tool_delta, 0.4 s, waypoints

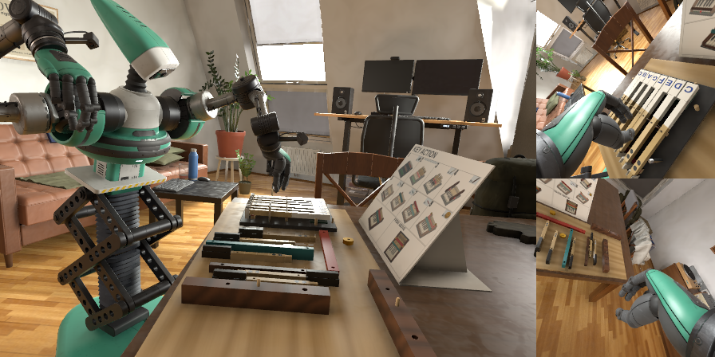R -356 50 673, 1 100 0, 84 -1 -55, 21, tips 15 29 125, 24 65 126, 7 65 126, -10 40 66, -21 39 60. L 46 234 1036, -3 100 7, -42 5 -91, 17, tips 15 -31 125, 24 -63 125, 7 -63 126, -10 -40 66, -22 -39 59. Base. Camera 352, 1 20 98, 100 -5 0

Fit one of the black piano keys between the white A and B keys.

R501500500500500500499t500500500i500500500r500500499l499500500 L503535499504505567501t500499500i500501500m500500500r500500499l500500500 B500501500
